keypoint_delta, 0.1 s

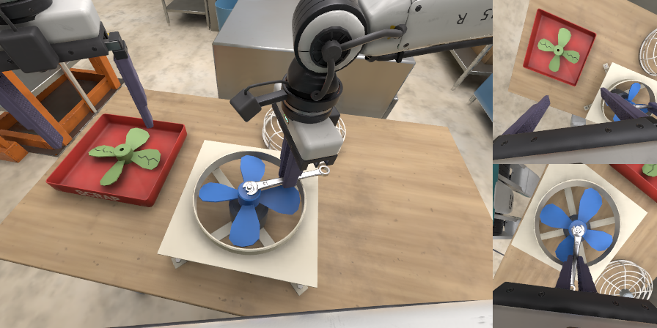R 78 355 236, 1 100 2, -22 -2 98, 13. L -230 254 262, 0 100 0, 95 0 33, 128. Base. Head -4 53. Camera 491, 0 80 60, 100 0 0

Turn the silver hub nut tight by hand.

R501500492493499508503500484 L500500499500499501500500501 B500500500 E500500
